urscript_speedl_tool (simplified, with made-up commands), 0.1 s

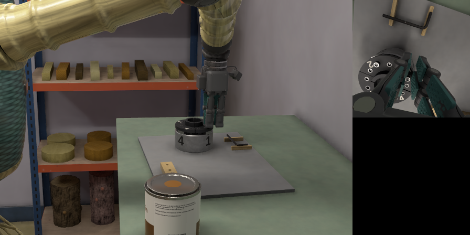R 111 419 1387, 0 100 0, 20 0 -98, 12. Base. Camera 517, 0 29 96, 100 -2 0

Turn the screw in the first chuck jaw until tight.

speedl(in_tool([-0.002, 0.023, 0.001, -0.01, 0.09, 0.87]), a=5)
rq_move(239)
set_base([0.000, 0.000, 0.00])
